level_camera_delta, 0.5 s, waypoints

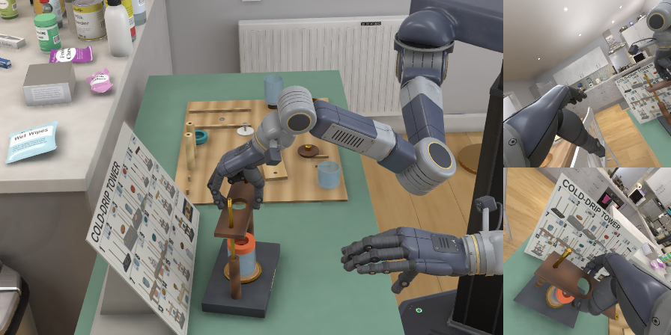R -52 803 1118, 1 100 2, -98 0 18, 53, tips 15 13 124, 24 81 125, 6 81 125, -10 43 56, -22 42 51. L 166 724 817, -71 69 12, 70 71 9, 96, tips 15 12 123, 21 -106 124, 4 -106 125, -13 -107 122, -28 -104 102. Base. Camera 1013, -2 54 84, 100 3 0

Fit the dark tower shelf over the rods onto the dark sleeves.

R500553500500500500485t501519497i500491499m500491498r500500500l500500500 L500500500500500500500 B500500500
